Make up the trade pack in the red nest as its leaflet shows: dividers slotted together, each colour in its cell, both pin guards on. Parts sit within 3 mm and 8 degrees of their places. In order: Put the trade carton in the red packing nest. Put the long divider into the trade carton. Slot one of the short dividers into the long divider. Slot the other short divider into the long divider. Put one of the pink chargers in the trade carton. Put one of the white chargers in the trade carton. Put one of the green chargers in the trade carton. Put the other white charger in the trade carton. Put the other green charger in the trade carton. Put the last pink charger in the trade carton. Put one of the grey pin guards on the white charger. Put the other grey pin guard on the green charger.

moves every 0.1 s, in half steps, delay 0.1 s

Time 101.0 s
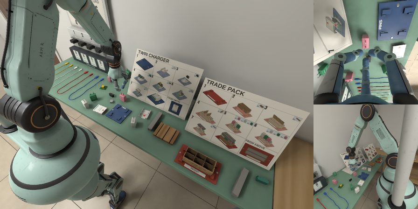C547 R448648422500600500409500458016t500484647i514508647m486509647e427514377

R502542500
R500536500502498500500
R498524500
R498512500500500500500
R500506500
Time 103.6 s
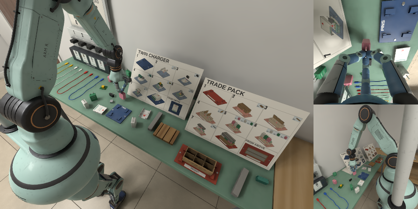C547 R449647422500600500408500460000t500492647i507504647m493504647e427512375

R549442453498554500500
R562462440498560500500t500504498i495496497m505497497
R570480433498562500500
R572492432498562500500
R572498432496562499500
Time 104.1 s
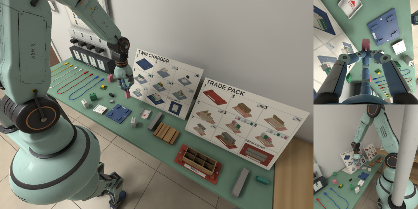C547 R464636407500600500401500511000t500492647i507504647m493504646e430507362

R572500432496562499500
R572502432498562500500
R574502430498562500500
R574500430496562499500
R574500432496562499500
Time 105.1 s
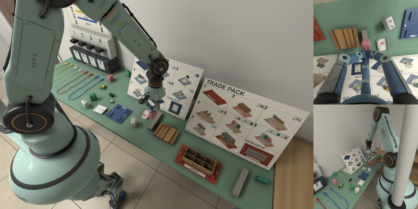C547 R504636368497600498473501596000t500492647i507504647m493504646e450511349

R572500430498562500500
R572500430498562500500m504498498
R572500430498562500500i496496498m503498499
R574500430498562500500
R574502432498560500500i496496497m503498498
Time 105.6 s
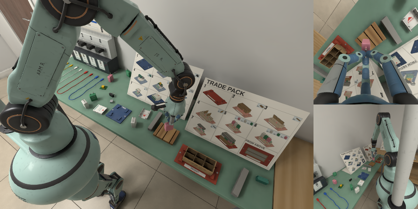C547 R525636348495600500532502595000t500492647i507504647m493504647e462518340

R572504432498560500500
R572506432498562500500
R570512433500560500500
R554522448500550500500i495496497m504498498
R536528465500538500500t500505497
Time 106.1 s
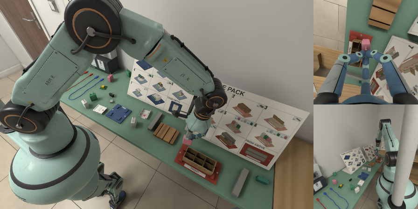C547 R544638330495600502578503562000t500492647i507504647m493504646e475530331

R518526483498520498500i495497497
R505522495498506498500t500504498i496497498m503498499
R500516500
R500508502m503498498
R500502502
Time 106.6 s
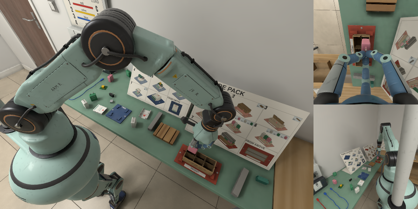C547 R547644327495600502586503551000t500492646i507504647m493504647e478533330

hold
R500500500
hold
hold
R498502498502498500500
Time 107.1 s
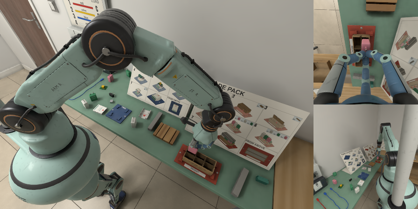C547 R547644327496600502586503551000t500492646i507504647m493504646e478533330

R497506495504498499500
R499512496504498499500
R498514498
R500520500
R500526500
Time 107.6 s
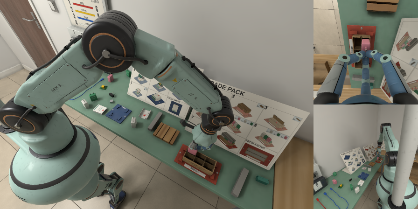C547 R547647326496600505585501553000t500492646i507504647m493504646e479535329

R500526500
R500522500
R500520500
R500516500
R500510500
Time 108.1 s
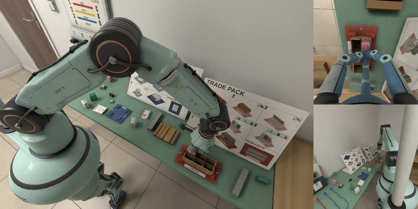C547 R547653326496600505585501553000t500492646i507504647m493504646e481538329

R500506500
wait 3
Rt500502499i497498498m501499499
Rt500499500i499500500m501500500
Rt500498500i502501500m498501500
Rt500496500i504502500m496502500
Rt500496500i504502500m496502500
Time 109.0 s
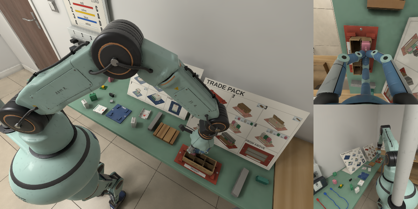C547 R547654326496600505585501553004t500490646i509505647m491505646e481538329

hold
Rt500499500
Rm498501500
R500498500
R500496500i501501500
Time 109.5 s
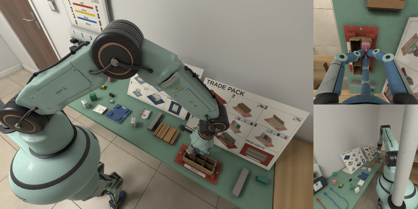C547 R547654326496600505585501553010t500487646i511507647m488507646e481538329

R500490500
R500482500t500499500
R500480500
R500484500i500500499
R500488500
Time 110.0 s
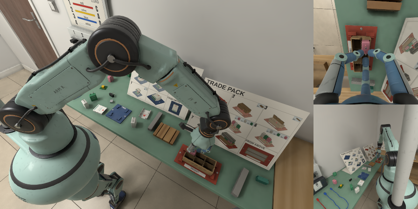C547 R547650326496600505585501553012t500486646i512507647m488507646e480536329

R500492500
hold
hold
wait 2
R493494505502494500500t500498500i502501500m499501500
R481490510500488500500
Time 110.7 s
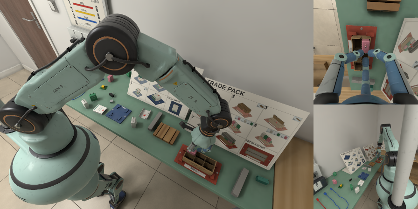C547 R547649326496600505585501553012t500486646i512507646m487507646e479535329

R465488521498476500500
R450492532500462500500
R436492541500452500500
R424490547498444500500
R422490551500440498500
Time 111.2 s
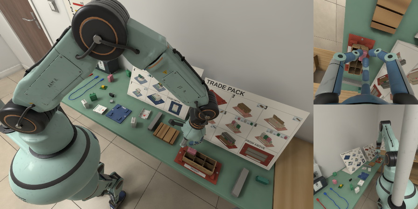C547 R534647334495600503563501578015t500484646i514508646m487508646e470525335

R422490551500442500500
R420490548500442500500
R422492549500440500500
R422492551500440500500
R422490551500442498500
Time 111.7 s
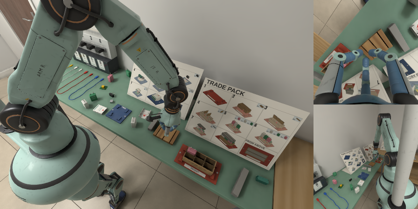C547 R512644348497600500510501600015t500484646i514508646m487508646e456514343

R422490549502442498500
R420490548502442500500
R420492548500442500500
R422492549500440500500
R422494549502440500500
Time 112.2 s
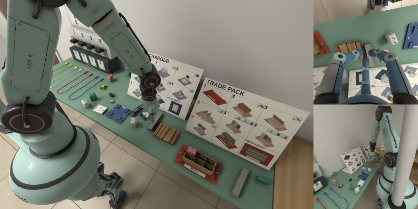C547 R490642362499600498455501589015t500484646i514508646m487508646e442507348

R422496549504442501500
R436502540502454500500
R453508529502466500500
R474514517502478500500
R491516506502490502500
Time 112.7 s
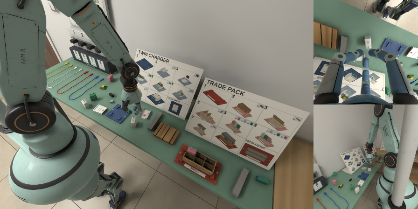C547 R473642373501600500421501561015t500484646i514508646m487508646e434505351

R498512502
R502506500500500500500
R500504500
hold
hold
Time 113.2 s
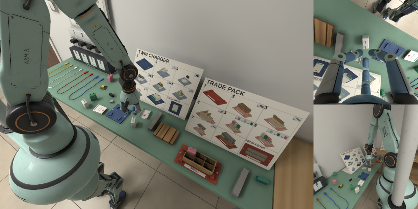C547 R473644373500600500419500559015t500484646i514508646m487508646e436506353

hold
hold
R501512504500496500500
R501528506502494500500
R501540504502492500500
R500544502500492500500
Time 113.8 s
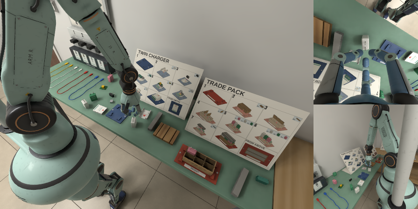C547 R473650374500600500417499556015t500484646i514508646m487508646e440508356

R500536500
R500524500
R500512500
R500506500
hold
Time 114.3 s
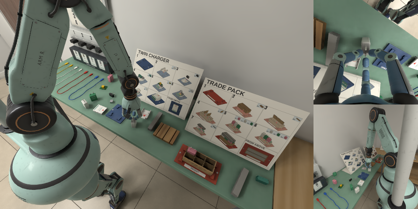C547 R473656374500600500416500555015t500484646i514508646m487508646e445512359

R500502500
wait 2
Rt500505500i496498500m504498500
hold
Rt500505500i496498500m504498500
Rt500505500i496497500m504497500
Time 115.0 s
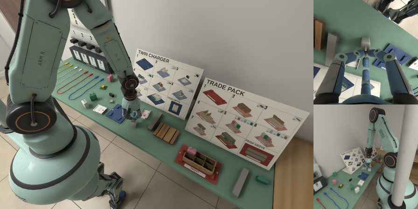C547 R473656374500600500416500555008t500488647i511507646m489506646e445512359

Rt500505500i496497500m504497500
Rt500505500i496497500m504497500
Rt500501500i500499500m504497500
Rt500503498i496497497m504498497
Rt500505497i494496496m506497496
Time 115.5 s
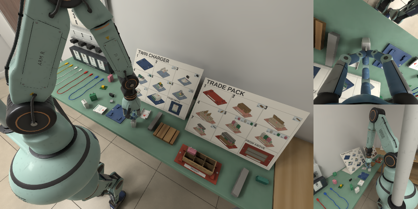C547 R473656374500600500416500555001t500492647i509505647m493504647e445512359

Rt500504498i494497497m504498497
Ri496498498m503499498
R500496500
R500484500
R500468500
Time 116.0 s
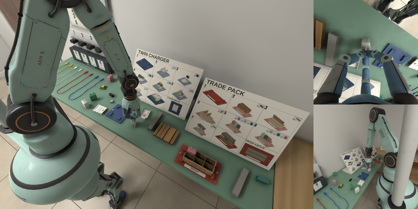C547 R473655374500600500416500555000t500493647i508505647m493504646e444511358

R503448497500506500500
R512432492500516500500
R536430477498534500500i495497497m504498498
R562440460498552502500t500504498i495496497
R580460450498560502500i494496497
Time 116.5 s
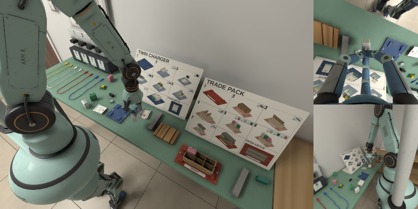C547 R480638369500600500432500574000t500493647i508505647m493504646e435504348

R589480446498562502500
R592494444498560502500
R592498444498560500500
R590500442498560500500
R590500442498560500500
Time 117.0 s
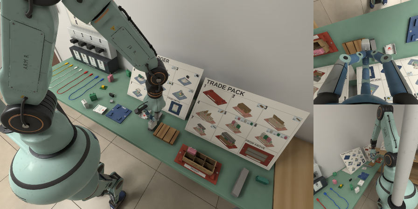C547 R505635353498600500484500599000t500493647i508505647m493504646e448509343

R592500444498560502500
R592500444498562502500
R592500442498562500500
R590500442498560500500
R592500442498562500500
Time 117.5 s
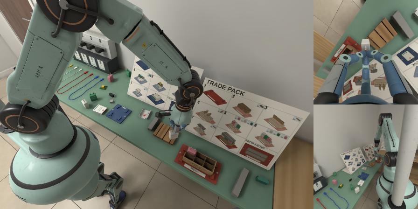C547 R530635337496600501542501591000t500493647i508505647m493504646e464519336

R592500442498562500500
R590502442498560500500
R587504445500558500500
R571510456500548500500
R552516466500538500500
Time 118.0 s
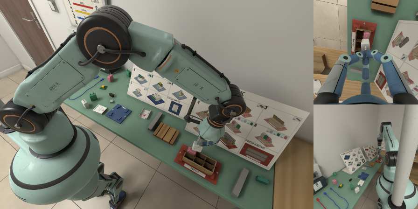C547 R554636322495600503583503556000t500493647i508505647m493504646e479535327

R528522484498522498500
R509522496
R500514502
R498508500
hold
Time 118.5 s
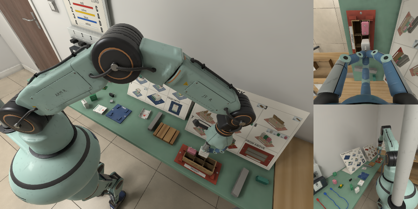C547 R557640320496600502588502548000t500493647i508505647m493504646e482539326

R500502500
hold
hold
hold
R498502500503502503500
R498504500505504505500
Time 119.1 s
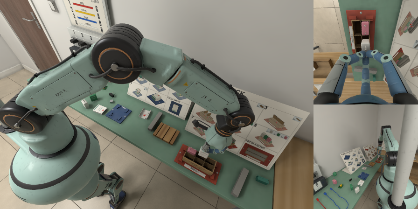C547 R557641320496600503588502548000t500493647i508505647m493504646e482540326

R498510500505504505500
R500514500
R500522500502502500500
R500528500
R500528500
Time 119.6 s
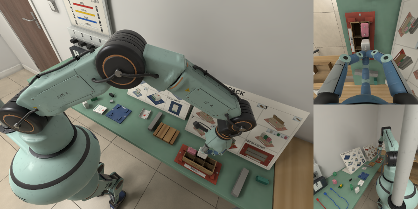C547 R557645320493600506589503545000t500493647i508505647m493504646e484543325

R500526502
R500526502
R500524500
R500518500
R500514500
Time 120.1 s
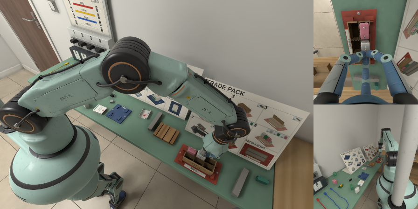C547 R557652320493600506589503545000t500493647i508505647m493504646e486547325

R500510500
R500506500
R500504500
hold
hold
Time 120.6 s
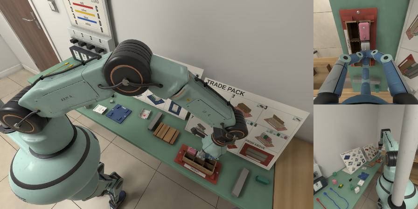C547 R557654320493600506589503545000t500493647i508505647m493504646e486547325

Rt500503498i496497497m503498498
Rt500501499i498499499m501499499
Rt500499500i501501500m499501500
Rt500497500i503502500m497502500
Rt500495500i505503500m496503500
Rt500494500m496503500
Rt500496500i502501500m497502500
Rt500499500
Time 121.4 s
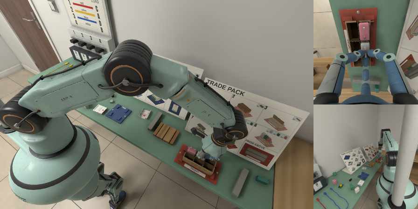C547 R557654320493600506589503545012t500486647i512507647m488507646e486547325

hold
R500496500
R500492500
R500486500
R500482500
R500482500
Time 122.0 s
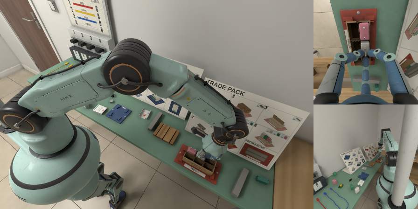C547 R557652320493600506589503545012t500486647i512507647m488507646e485546325

R500484500
R500490500
R500496500
R500498500
hold
